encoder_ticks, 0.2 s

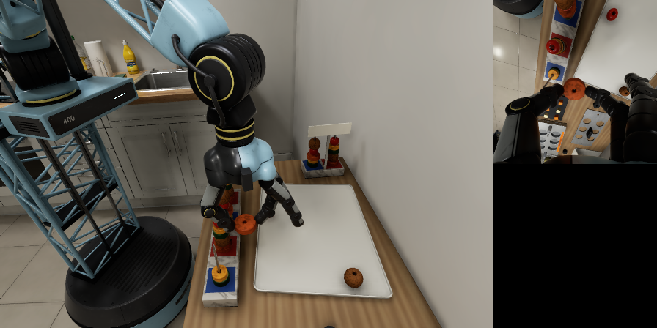R joints 28 45 18 91 -18 47 -37, 772 -194 183, 0 0 -100, 82 57 0, 38, tips 0 -32 176, 30 97 175, 0 29 178, -30 95 177. Torso joints 580. Camera 922 -511 546, -33 76 -56, 93 35 -7
2364,2561,2258,3078,1844,2583,1631,38,0,-32,176,30,97,175,0,29,178,-30,95,177,580

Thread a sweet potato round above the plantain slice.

2399,2535,2244,3119,1864,2569,1650,23,0,-24,174,30,95,176,0,17,175,-30,95,176,580
